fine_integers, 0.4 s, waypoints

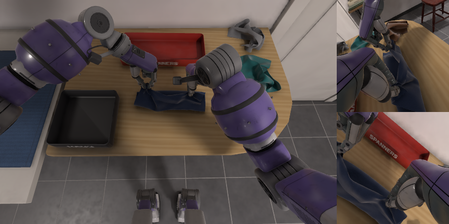R 428 -75 82, -17 1 -99, 98 9 -16, 0, tips 15 40 125, 17 53 126, 6 45 62, -10 43 56. L 443 73 94, -18 3 -98, -3 100 3, 0, tips 16 -41 123, 16 -55 124, 7 -45 63, -10 -43 56. Base. Head 0 66. Camera 139 0 558, 41 0 -91, 0 -100 0
42794,-7471,8154,-20318,-22192,1591,0,1504,3960,12544,1664,5328,12615,635,4513,6245,-1006,4336,5578,44283,7269,9436,428,-29647,-483,0,1586,-4062,12279,1649,-5517,12414,688,-4455,6291,-986,-4291,5562,0,0,0,-8,11526

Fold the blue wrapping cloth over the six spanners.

46191,-7536,6093,-20400,-21020,2441,0,1681,6088,11732,2008,3250,11731,636,4483,6306,-1027,4265,5586,48624,7119,6533,70,-28709,-555,0,1669,-5233,11849,1853,-4314,11961,686,-4433,6316,-984,-4259,5574,19,19,-1,-8,11504
